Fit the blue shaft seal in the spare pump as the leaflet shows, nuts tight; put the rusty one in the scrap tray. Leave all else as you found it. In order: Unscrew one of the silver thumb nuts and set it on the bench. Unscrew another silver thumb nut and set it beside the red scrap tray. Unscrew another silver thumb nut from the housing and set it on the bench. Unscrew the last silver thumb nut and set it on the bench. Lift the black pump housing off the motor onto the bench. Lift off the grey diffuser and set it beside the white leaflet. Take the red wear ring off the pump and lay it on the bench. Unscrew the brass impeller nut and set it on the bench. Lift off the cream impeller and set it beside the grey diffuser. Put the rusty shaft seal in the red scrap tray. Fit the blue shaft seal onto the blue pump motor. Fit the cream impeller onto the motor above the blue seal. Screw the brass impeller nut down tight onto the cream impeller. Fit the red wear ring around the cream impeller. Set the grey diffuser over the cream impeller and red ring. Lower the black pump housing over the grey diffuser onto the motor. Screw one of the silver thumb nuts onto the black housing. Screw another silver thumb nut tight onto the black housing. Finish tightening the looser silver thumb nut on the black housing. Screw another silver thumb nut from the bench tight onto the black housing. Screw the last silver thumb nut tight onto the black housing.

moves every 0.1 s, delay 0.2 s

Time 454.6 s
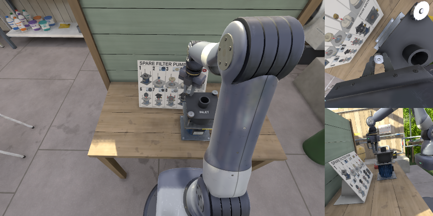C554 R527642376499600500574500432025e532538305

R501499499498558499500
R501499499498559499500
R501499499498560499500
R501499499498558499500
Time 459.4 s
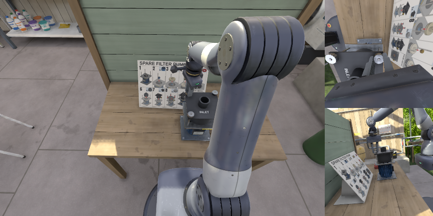C554 R527642376499600500482500598025e532538305

R501499499498557499500
R501499499498556499500
R501499499499551499500
R501499499499543499500
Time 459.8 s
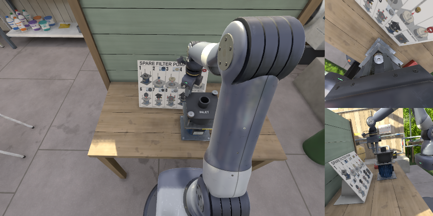C554 R527642376500600500564500577025e532538304

R501499499499536500500
R501499499499531500500
R501499499500530499500
R501499499500528499500
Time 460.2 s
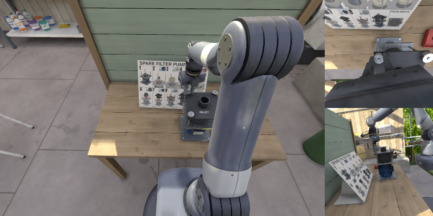C554 R527642376500600500598500520025e532538305

R501499499499528499500
R501499499499529499500
R501499499500528499500
R501499499500528499500
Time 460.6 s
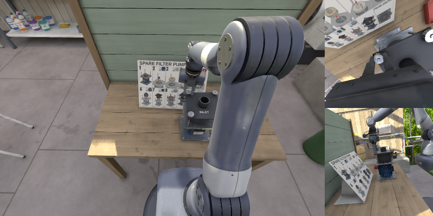C554 R527642376500600500597500476025e532538305

R501499499499528499500
R501499499499529499500
R501499499500528499500
R501499499499528499500
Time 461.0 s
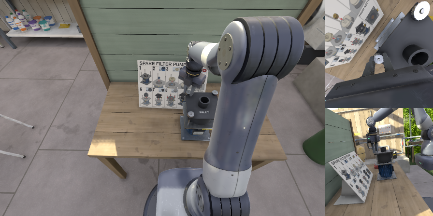C554 R527642376499600500578500437025e532538305

R501499499499528499500
R501499499499528499500
R501499499499529499500
R501499499499529499500
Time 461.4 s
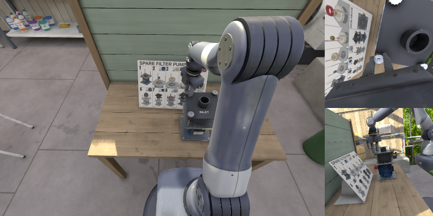C554 R527642376499600500544500410025e532538305

R501499499499528499500
R501499499499528499500
R501499499499528499500
R501499499499528499500
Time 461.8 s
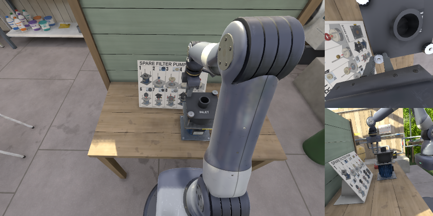C554 R527642376499600500502500400025e532538305

R501499499499528499500
R501499499499529499500
R501499499499529499500
R501499499499528500500
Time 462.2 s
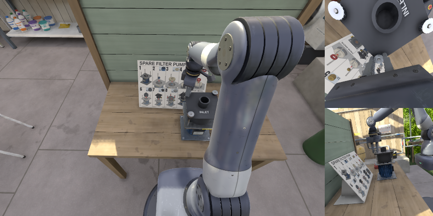C554 R527642376500600500460500408025e532538305

R501499499499528500500
R501499499499529500500
R501499499499530500500
R501499499500500500500
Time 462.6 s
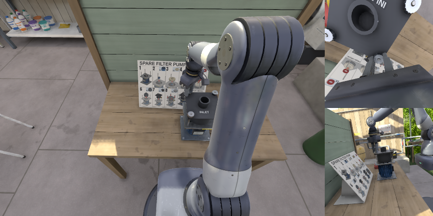C554 R527642376500600500425500433025e532538305

hold
hold
hold
hold
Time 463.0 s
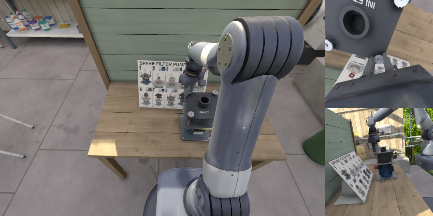C554 R527642376500600500418500443025e532538305

R501499500500499500500
R500499500500506500500
R500499500500514500500
R501499499500517500500
R501499499500516500500
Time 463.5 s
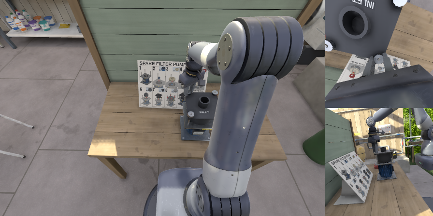C554 R527642376500600500415500447026e532538305

R501499499500511500500
R501499499500505500518
hold
hold
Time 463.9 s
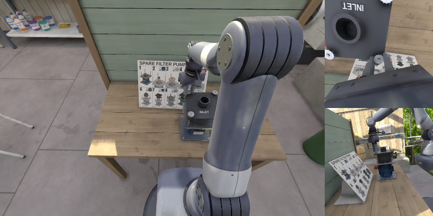C554 R527642376500600500408500462027e532538305

R500500499
R500498499
R500489499
R501478499500498500500
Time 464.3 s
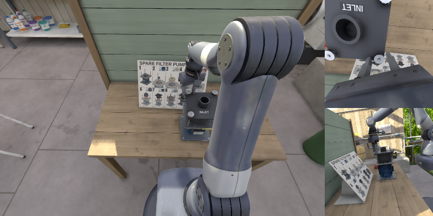C554 R527642376500600500407500463045e532538305

R507467497500491500500
R515461494500482501500
R530466488501473501500
R544476483501466500500
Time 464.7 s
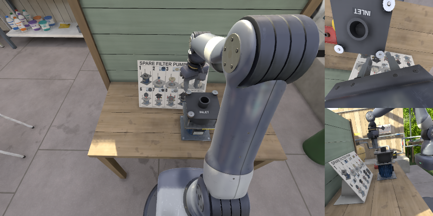C554 R529631375500600499411500454045e533536300

R550489480500461500500
R552500480500458500500
R549509481500457500500
R545513483500458500500
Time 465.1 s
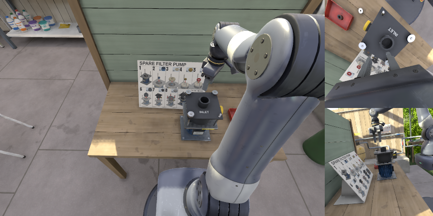C554 R548623368500600500447500415045e538532291

R542518484500457499500
R540523484501457499500
R537526485501457500500
R534529487500457500500
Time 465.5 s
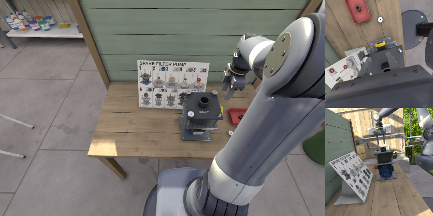C554 R567629361500600500508500400045e544532289

R531533488500457500500
R529535489501458500500
R526539489501458499500
R524543490500458499500
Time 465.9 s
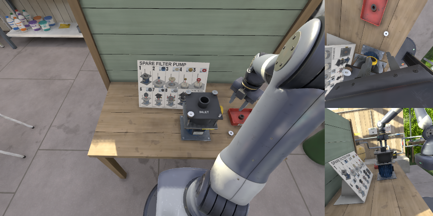C554 R582643356499600500567501425045e551534294

R520547492500458499500
R517551493501458500500
R512554495501461500500
R509553497500465499500
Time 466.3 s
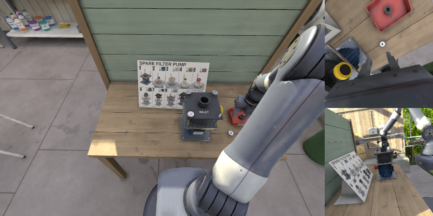C554 R592664352500600500598500480045e561541302

R505544498500474499500
R502533499500483500500
R500517499
R499504499501498500500
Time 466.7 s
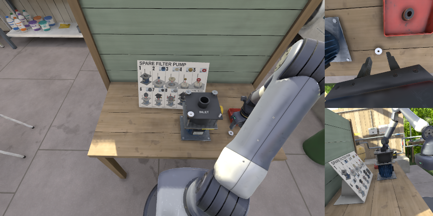C554 R596685351500600500596500526045e571553314

hold
hold
hold
hold
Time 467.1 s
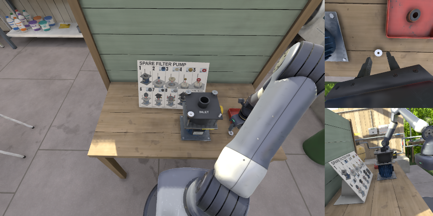C554 R596688351500600501595500531045e573555316

hold
hold
hold
R499500500
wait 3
R499512497499501499500
R499524495499502499500
R499527497
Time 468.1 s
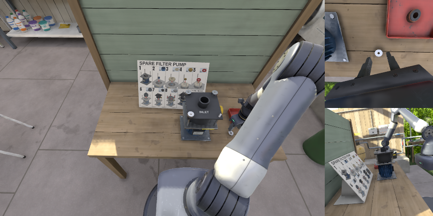C554 R595688351500600501595500530045e573555316

R499523498500501500500
R499516499
R500509499
R500504499
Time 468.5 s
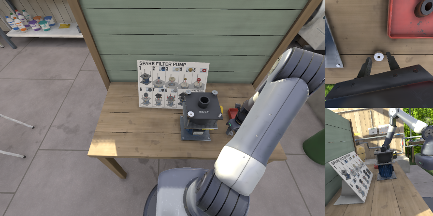C554 R595699350500600499596500528045e576563321

hold
hold
hold
R500499500501500500492
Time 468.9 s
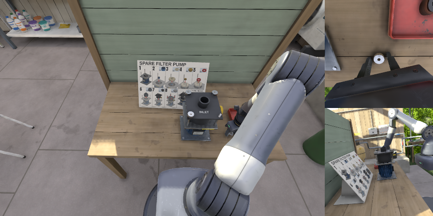C554 R595702350500600499596500528045e577565322

R500499500501500500460
R500499499500500500460
R500499499500500500467
hold
hold
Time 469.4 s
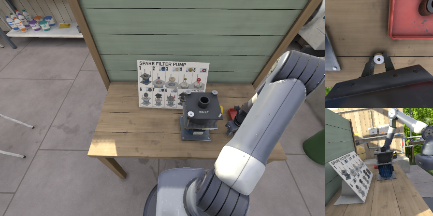C554 R595702350500600500596500528026e577565322

hold
R500498500
R499490500500499500500
R499479499500496500500
R498465499500485500500
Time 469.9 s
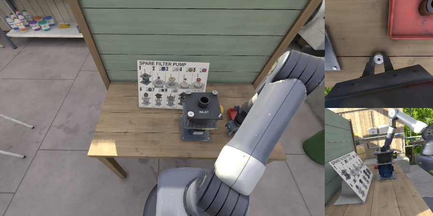C554 R595701350500600500596500528025e577564322

R497454499500474500500
R494449498500467500500
R492447498500462500500
R490450498500460500500
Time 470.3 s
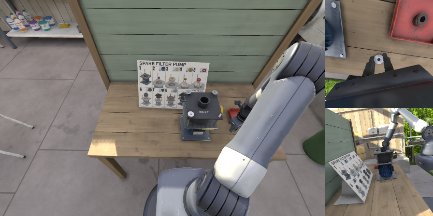C554 R594687350500600500587499548025e571554315

R488454497500459501500
R486457497500459501500
R484458497500459500500
R482459497500459500500
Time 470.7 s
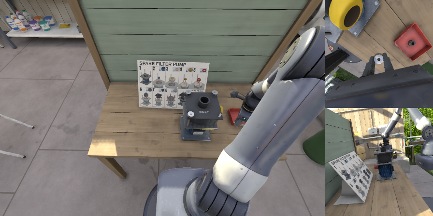C554 R590665349500600500544500590025e561541303

R479460496500459500500
R476461495500459500500
R473462495500460501500
R467463494500461501500
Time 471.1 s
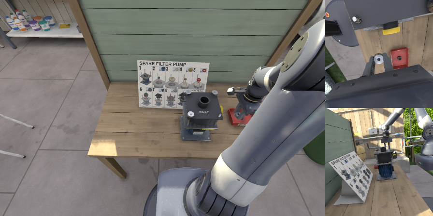C554 R582646348501600500483500599025e551533290

R463466494500463500500
R465478494500470500500
R472494494499480501500
R484511497499488501500
